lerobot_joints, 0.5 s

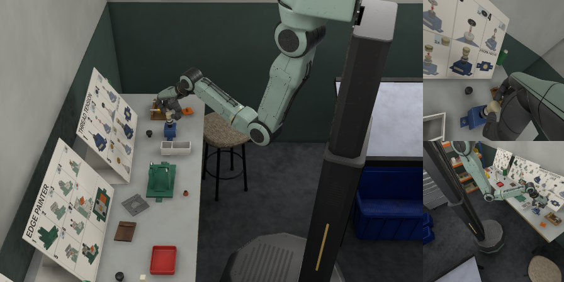R joints 19 7 101 -3 -71 5, 598 -169 96, 0 0 -100, 92 -40 0, 16, tips 23 31 129, 23 81 131, 8 52 89, -14 48 79. Torso joints 743. Base. Camera -103 1222 1313, 26 -70 -66, -94 -34 -1
{"j1.pos": 18.9, "j2.pos": 6.6, "j3.pos": 101.1, "j4.pos": -3.2, "j5.pos": -70.9, "j6.pos": 4.7, "grip.pos": 14, "thumb_x.pos": 22.5, "thumb_y.pos": 31.3, "thumb_z.pos": 128.6, "index_x.pos": 23.4, "index_y.pos": 80.7, "index_z.pos": 130.9, "middle_x.pos": 8.3, "middle_y.pos": 52.4, "middle_z.pos": 88.9, "ring_x.pos": -13.5, "ring_y.pos": 48.2, "ring_z.pos": 78.7, "t1.pos": 742.6, "forward.pos": 0.0, "left.pos": 0.0, "turn_left.pos": 0.0}

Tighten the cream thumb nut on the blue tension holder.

{"j1.pos": 27.7, "j2.pos": 12.0, "j3.pos": 94.3, "j4.pos": 23.0, "j5.pos": -77.5, "j6.pos": -38.8, "grip.pos": 14, "thumb_x.pos": 22.6, "thumb_y.pos": 31.3, "thumb_z.pos": 128.6, "index_x.pos": 23.4, "index_y.pos": 80.4, "index_z.pos": 130.8, "middle_x.pos": 8.3, "middle_y.pos": 53.1, "middle_z.pos": 88.4, "ring_x.pos": -13.5, "ring_y.pos": 48.1, "ring_z.pos": 79.0, "t1.pos": 742.6, "forward.pos": 0.0, "left.pos": 0.0, "turn_left.pos": 0.0}
